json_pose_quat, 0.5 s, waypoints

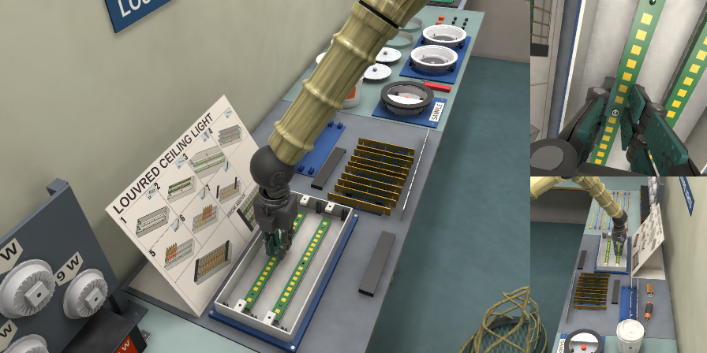R 765 146 37, 0 0 -100, -99 12 0, 17. Camera 515 742 812, 31 -69 -66, -94 -34 -8
{"arm": {"position": [0.765, 0.146, 0.037], "rotation": [0.003, -0.664, 0.748, 0.000], "gripper": 0.017}}

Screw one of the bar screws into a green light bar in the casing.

{"arm": {"position": [0.773, 0.149, 0.038], "rotation": [0.002, -0.870, 0.492, 0.000]}}
